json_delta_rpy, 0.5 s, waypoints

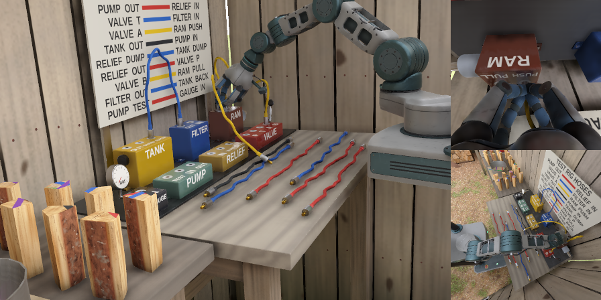R 823 -108 141, 61 17 -77, 40 77 49, 0, tips 0 -6 156, 9 0 159, 0 13 155, -14 0 154. Base. Camera -335 1280 445, 62 -74 -26, -78 -63 -7

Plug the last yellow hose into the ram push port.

{"arm": {"position": {"x": -0.4, "y": -0.1, "z": -3.1}, "rotation": {"roll": 0.1, "pitch": 2.2, "yaw": -0.2}, "grip": 0.08, "thumb": {"thumb_x": 0.0, "thumb_y": -18.2, "thumb_z": 1.0}, "index": {"index_x": 14.1, "index_y": 0.0, "index_z": -2.0}, "middle": {"middle_x": 0.0, "middle_y": 11.1, "middle_z": 2.0}, "ring": {"ring_x": -9.0, "ring_y": 0.0, "ring_z": 2.1}}, "base": {"forward": -0.1, "left": 0.0, "turn_left": 0.1}}
